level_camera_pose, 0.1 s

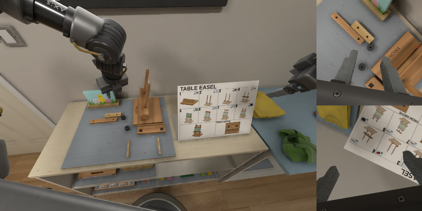R 430 246 339, 9 82 57, -73 44 -52, 110. L -207 370 425, -28 91 31, 78 3 62, 40. Camera 1379, 0 73 68, 100 0 0
R608561335509582557427544448110 L448593356472591531578503562040

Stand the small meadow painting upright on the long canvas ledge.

L434592363473594521563501577040
